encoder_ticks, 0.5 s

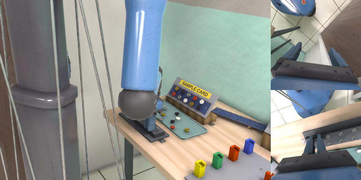R joints -13 -29 119 0 -90 53, 249 -175 44, 0 0 -100, 64 77 0, 14. L joints 24 -5 116 0 -112 -26, 371 341 136, 0 0 -100, 5 100 0, 94. Torso joints 736. Base. Camera -652 -490 617, 84 36 -40, 39 -92 2
1896,1717,3402,2048,1023,2656,14,2316,1997,3372,2052,776,1750,94,736,0,0,2048

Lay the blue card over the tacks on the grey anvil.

1975,1724,3448,2048,972,2606,54,2316,1997,3372,2052,776,1750,94,736,0,0,2048
